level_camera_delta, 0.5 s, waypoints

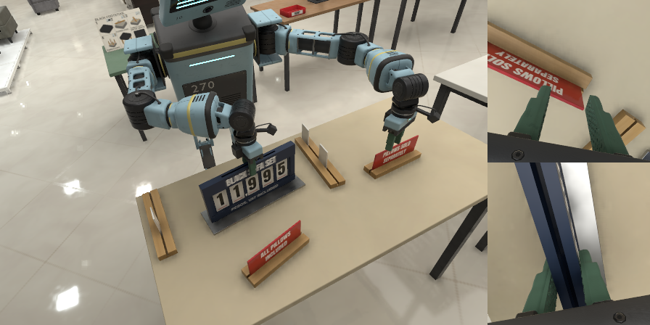R -56 656 690, 0 100 0, 51 0 -86, 24. L 427 666 766, 0 100 0, -76 0 -65, 40. Base. Camera 811, -8 67 74, 99 12 0

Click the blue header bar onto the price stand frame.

R500515501500500500478 L500500500 B500500500
